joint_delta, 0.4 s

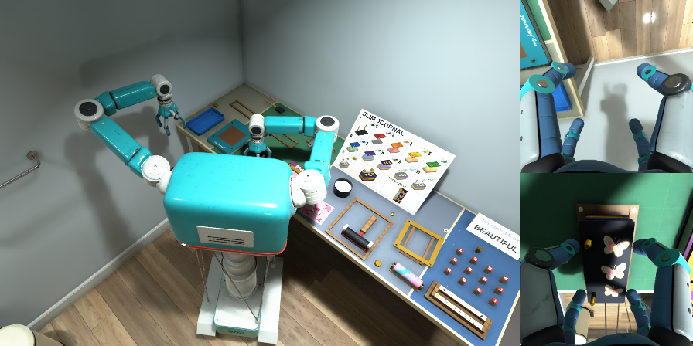R joints 86 33 -75 108 87 -88 -97, 380 -48 58, 0 0 -100, -99 -16 0, 83, tips 0 -49 123, 48 0 124, 0 47 124, -48 0 124. L joints 112 87 -96 114 -67 86 -135, 404 343 208, -1 0 -100, -100 1 1, 93, tips 0 53 123, 53 0 124, 0 -53 123, -54 0 123. Torso joints 368. Base. Camera -628 -184 1194, 63 8 -77, 12 -99 -1

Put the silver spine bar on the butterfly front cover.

R525528533503543472547489t500510500i494500499m500494499r505500500 L500499500500500500501499t500500500i500500500m500500500 B500500500
